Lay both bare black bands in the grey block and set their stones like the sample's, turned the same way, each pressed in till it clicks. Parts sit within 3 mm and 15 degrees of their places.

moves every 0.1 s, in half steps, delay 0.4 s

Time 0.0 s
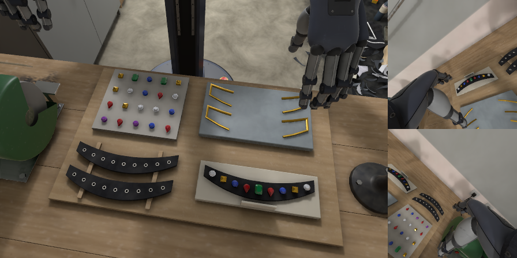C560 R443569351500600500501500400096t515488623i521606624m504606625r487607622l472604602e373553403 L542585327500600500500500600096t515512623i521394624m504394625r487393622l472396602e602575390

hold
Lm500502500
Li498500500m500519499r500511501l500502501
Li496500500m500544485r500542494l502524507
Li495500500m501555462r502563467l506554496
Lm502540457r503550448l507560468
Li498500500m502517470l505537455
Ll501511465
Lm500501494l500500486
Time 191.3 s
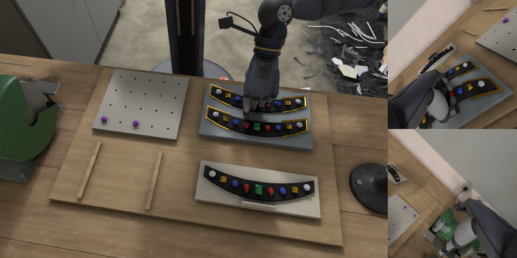C560 R418564356500600500501500400096t515488623i521606624m504606625r487607622l472604602e362560418 L533643350500600500521500598006t517469606i518438607m507455563r490457556l478458551e614590404

Lt500497499i500503499
Lt500501500i500499500
Lt500503500i500498499
Lt500504500i500496500
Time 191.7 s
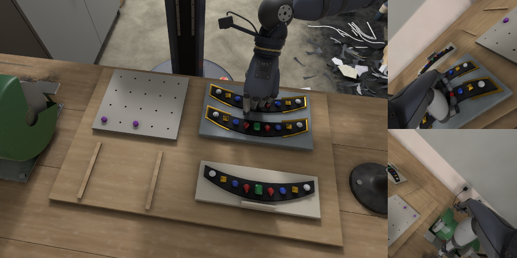C560 R418564356500600500501500400096t515488623i521606624m504606625r487607622l472604602e362560418 L533642350500600501521499598006t518469606i518439607m507455563r490457556l478458551e614590404

Lt500505501i500495500
Lt500503500m500500501r500500501l500500501
Li499497500
L500498500
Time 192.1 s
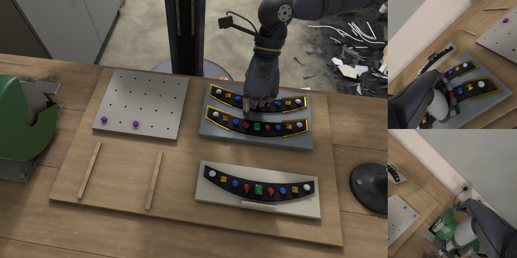C560 R418564356500600500501500400096t515488623i521606624m504606625r487607622l472604602e362560418 L533643350500600501520499598010t517471606i518437607m507455563r490457556l478458551e614590404

L500490500m500501503r500501502l500501501
L500478500m500501506l500500501
L504460503m500501507r500503504l501502503
L510440503t499504500i499495500m500500506r500502504l501501503
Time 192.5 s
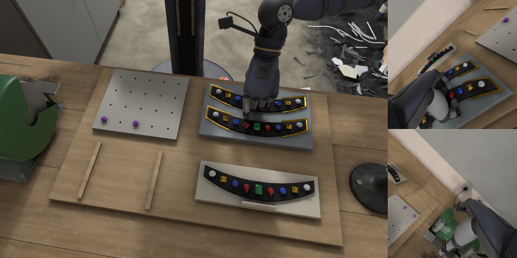C560 R418564356500600500501500400096t515488623i521606624m504606625r487607622l472604602e362560418 L533642350500600501520499598015t518474606i517433607m507455563r490457557l478458552e614590404

L522424505t498510501i499490500m500500504r500501504l501503504e516462518
L537416509m500500503e522458531
Re500502500 L553416513t499505500r500500502l501501503e530464548
L561424514r500500502
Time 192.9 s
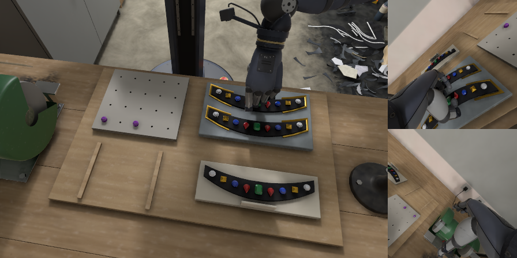C560 R418564356500600500501500400096t515488623i521606624m504606625r487607622l472604602e362560418 L534634351500600501520499598016t517475606i517431607m507457571r490460561l478460555e614587405

L557436512r500500502
L547450510
L531468506
L518482504
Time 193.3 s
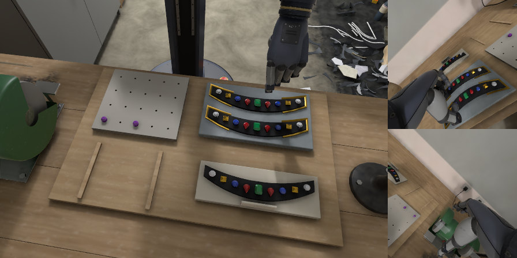C560 R418564356500600500501500400096t515488623i521606624m504606625r487607622l472604602e362560418 L544616353500600501520499598028t516483607i516423607m507457574r490460565l479461559e621579415

L508492501
L504496499
hold
L500500500
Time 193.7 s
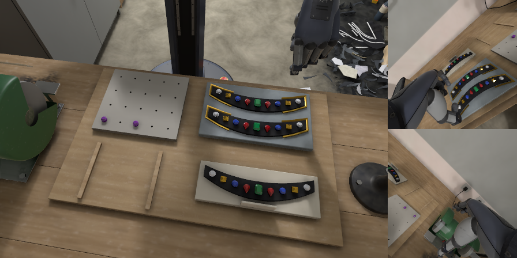C560 R418564356500600500501500400096t515488623i521606624m504606625r487607622l472604602e362560418 L552608355500600501521499598028t516483607i516422607m507457574r490460566l479461559e623577422

hold
hold
hold
hold
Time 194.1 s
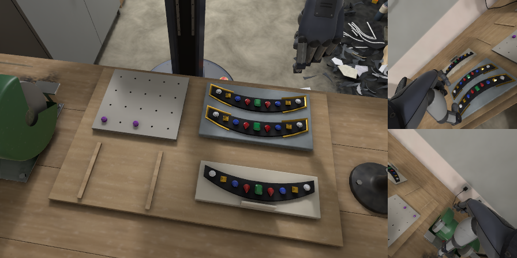C560 R418564356500600500501500400096t515488623i521606624m504606625r487607622l472604602e362560418 L552607355500600501520499598028t516483607i516422607m507457574r490460566l479461559e624577422

hold
hold
hold
hold
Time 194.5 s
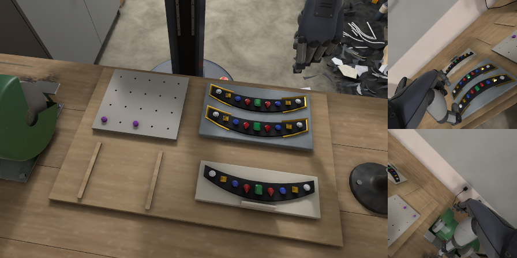C560 R418564356500600500501500400096t515488623i521606624m504606625r487607622l472604602e362560418 L552607355500600501520499598028t516483607i516422607m507457574r490460566l479461559e624577422

hold
hold
hold
hold
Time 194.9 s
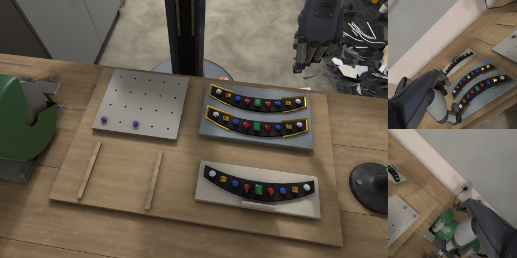C560 R418564356500600500501500400096t515488623i521606624m504606625r487607622l472604602e362560418 L552607355500600501520499598028t516483607i516422607m507457574r490460566l479461559e624577422

done
